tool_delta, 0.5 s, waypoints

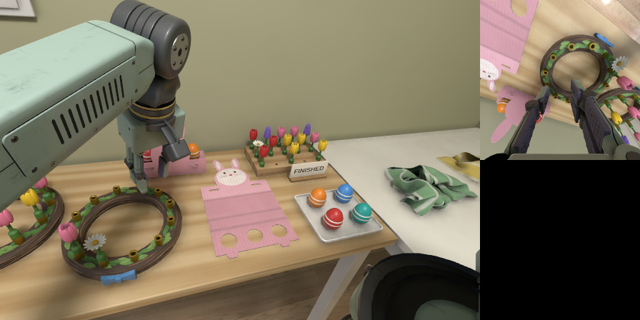R -143 297 357, -19 97 18, -71 -1 -70, 36. Camera 455, 4 58 81, 100 -8 0

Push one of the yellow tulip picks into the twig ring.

R525302493510500533500
